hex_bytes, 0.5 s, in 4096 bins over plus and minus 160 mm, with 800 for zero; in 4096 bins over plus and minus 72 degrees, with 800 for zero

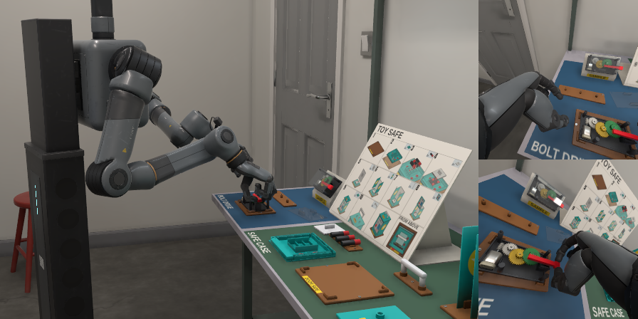R 62 469 1548, 6 100 1, 100 -6 -5, 3, tips 17 32 107, 25 57 109, 6 45 64, -13 42 57. L 13 421 1732, 38 82 -42, -67 -7 -74, 21, tips 17 -20 124, 26 -72 125, 6 -44 74, -13 -40 66. Base. Camera 508, 0 21 98, 100 0 0

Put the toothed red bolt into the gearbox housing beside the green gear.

8068008817F97F87FFFFF800800800800800800800800800800800800800800800800800800C76800800800800800800800800800800800800800800800
